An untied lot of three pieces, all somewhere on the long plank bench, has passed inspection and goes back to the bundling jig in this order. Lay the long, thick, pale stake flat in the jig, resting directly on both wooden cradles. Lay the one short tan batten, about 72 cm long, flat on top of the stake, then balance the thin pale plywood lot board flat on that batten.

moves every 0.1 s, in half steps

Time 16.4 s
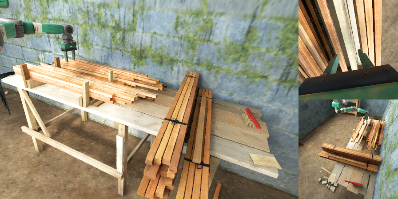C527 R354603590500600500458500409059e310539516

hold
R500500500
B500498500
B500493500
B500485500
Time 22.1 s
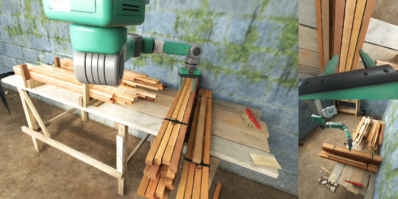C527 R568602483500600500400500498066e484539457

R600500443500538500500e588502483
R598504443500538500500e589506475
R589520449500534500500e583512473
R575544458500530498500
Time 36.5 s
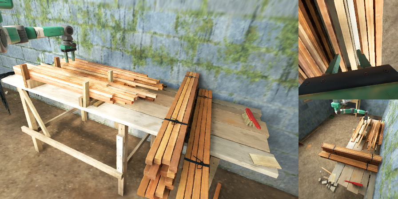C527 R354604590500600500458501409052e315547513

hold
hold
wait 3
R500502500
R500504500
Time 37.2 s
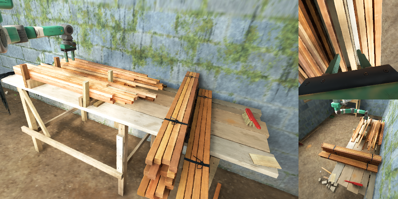C527 R354603590500600500458500409052e314547513

hold
hold
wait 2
B500497500
B500492500
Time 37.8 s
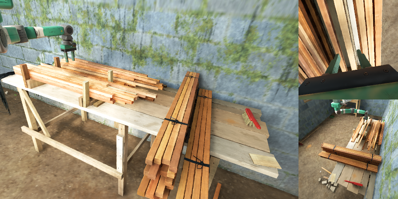C527 R354603590500600500458500409052e315547512

B500487500
B499483500
B499479500
B500475500
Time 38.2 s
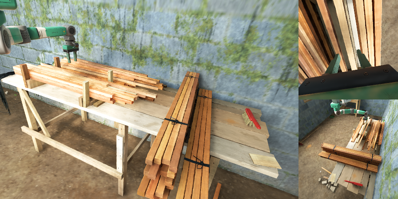C527 R360604587500600500458500409052e321547509

B500471501
B499466501
B499463500
B499459500
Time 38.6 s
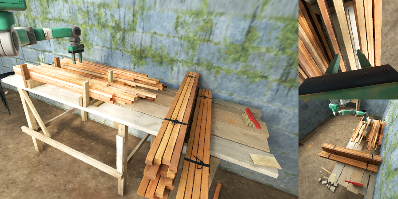C527 R373604581500600500458500409052e334547503

B499455500
B499451501
R502500500 B499448501
B499446500
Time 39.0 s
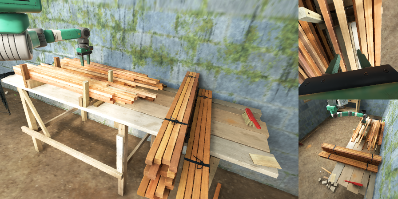C527 R392603572500600500458500409052e353547494

B499442500
B499439501
B499437501
B498435501
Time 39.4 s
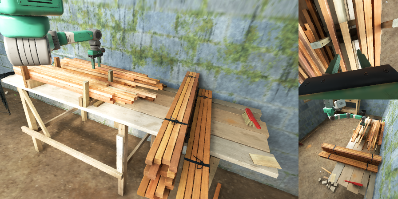C527 R416603561500600500458500409052e377547483

B498433500
B499430500
B499430501
B498428501
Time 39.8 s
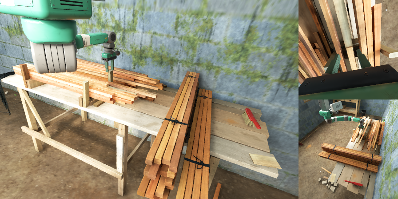C527 R443603548500600500458500409052e404547471

B498426501
B498426501
B498426501
B498426500
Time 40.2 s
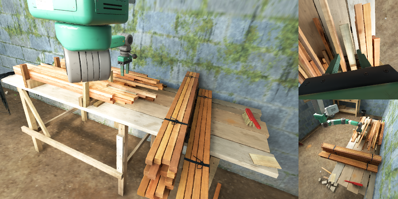C527 R472603534500600500459500409052e433547457

B498426500
B498425501
B498426501
B498427501
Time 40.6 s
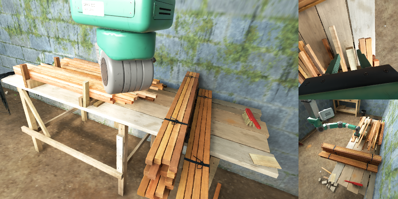C527 R502603520500600500459500409052e463547443

B498428501
B498430500
B498431500
B498433501
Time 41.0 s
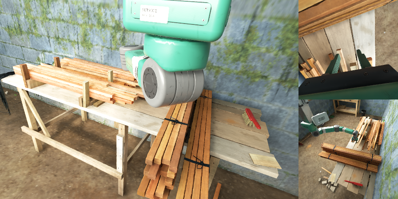C527 R530603507500600500459500409052e491547429

B498435501
B498437501
B498440500
B498442500
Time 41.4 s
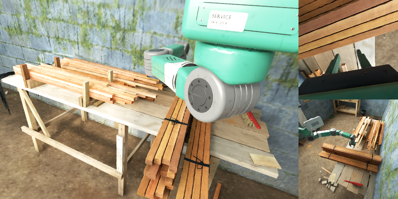C527 R554603496500600500459500409052e516547418

B498446500
B498449501
B498452501
B499455501
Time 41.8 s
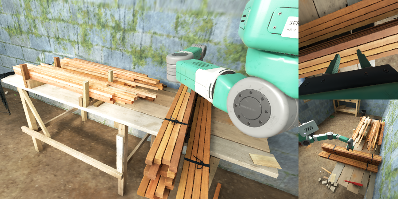C527 R575603486500600500459500409052e537547408

B499459500
B498463500
B498467500
B499470500
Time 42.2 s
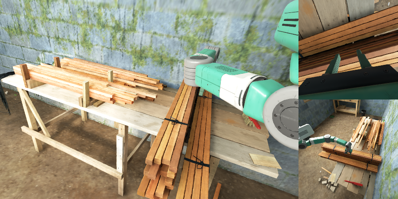C527 R590604479500600500459500409052e552547401

B500474500
B499479501
B499484501
B500489500
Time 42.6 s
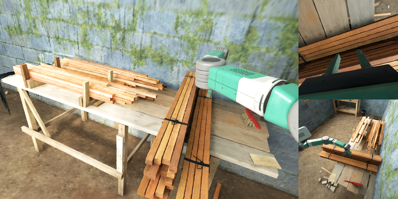C527 R598604474500600500459500409052e561547397

B500493500
hold
hold
hold
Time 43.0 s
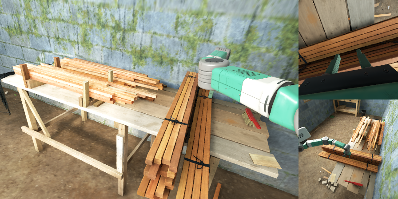C527 R600603474500600500459500409052e562547396

R508500494500500500540
R518500483500498500540
R531500467500496500540
R547500453500494500531
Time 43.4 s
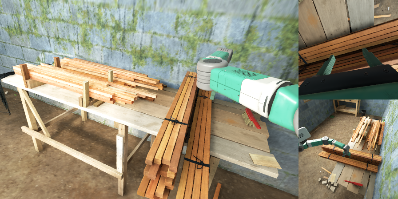C527 R603603471500600501461501408092e561548395

R562498436500494500500
R574498426500492500500e488510494
R580500422498492500500e494504496
R582500420498492500500e502506500
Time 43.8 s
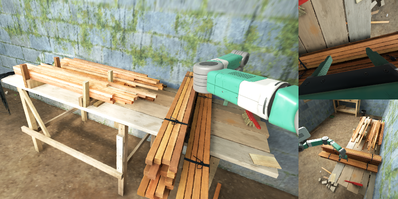C527 R617603457500600501465501406106e558550394

R580504420498492500500e508510502
R580508418498490498500
R582514420498490498500
R582520420498492500500
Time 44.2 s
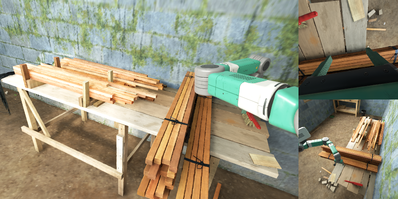C527 R633605441500600501472501404106e560553394

R580528422498492500500e532522507
R576538424500492500500e534522507
R572550428500492500500e536530505
R568558432500494500500e540538503
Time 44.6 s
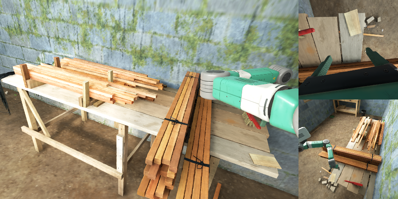C527 R648612426500600501477501403106e567558396

R560572438498494498500e540544499
R554582444498494498500e538548495
R545594455e534552491
R537600463500496500500e532552489
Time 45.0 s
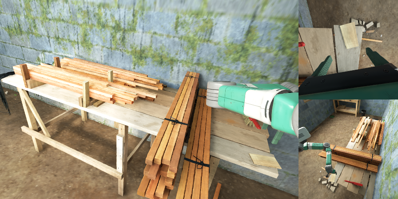C527 R660628415500600500481500402106e575567395

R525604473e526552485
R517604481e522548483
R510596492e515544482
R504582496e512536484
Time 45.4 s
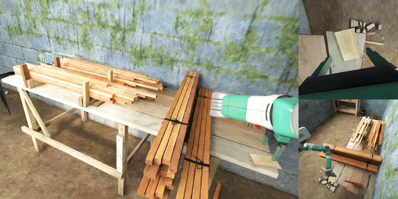C527 R664649411500600500482499402106e580577392

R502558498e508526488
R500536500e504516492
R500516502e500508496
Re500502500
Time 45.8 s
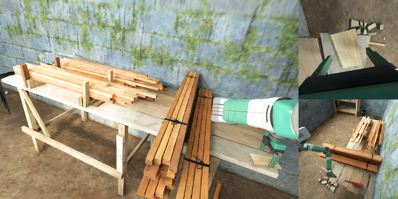C527 R664657411500600500482500402106e582581390

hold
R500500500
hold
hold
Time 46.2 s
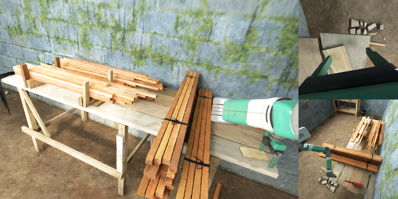C527 R664658411500600500482500402106e582581390

R494500508500498500490
R489500518
R477502537500498500500
R470502551500498500500
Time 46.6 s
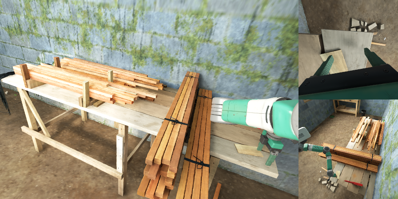C527 R662658414500600500483500401096e581581390

R468504551
R473506543502498500500e488490502
R483514525
R492518512
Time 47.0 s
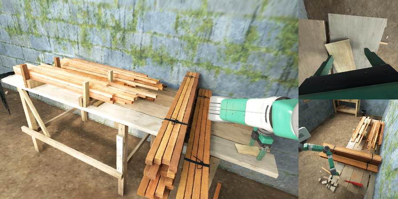C527 R656659423500600500484500401096e579580391

R498518502
R500512500
R500510500
R500510500498500500460
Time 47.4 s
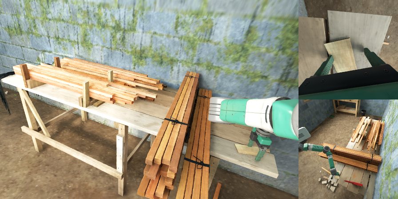C527 R656661423500600501484501401095e579580390

R500510500498500500460
R500510496496500500460
R500510492496500500460
R500510496496500500460
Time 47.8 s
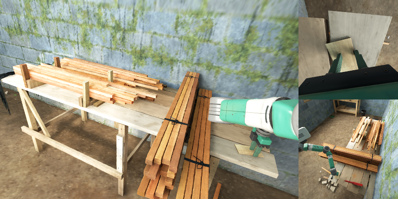C527 R656661423500600501484501401025e578581390

R500510500498500500476
R498510500
hold
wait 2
R498500496
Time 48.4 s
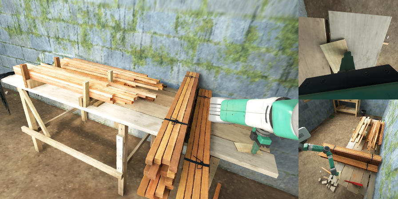C527 R656661423500600500484500401000e579581390

R498490498
R498474502
R496464512500498500540
R491474528500498500540
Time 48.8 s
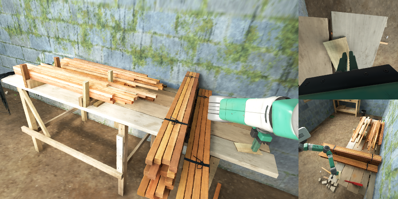C527 R656656425500600500485500401019e578579391

R485492542500496500540e504484508
R485500542500496500540
R491502530500498500540
R494502516500500500537
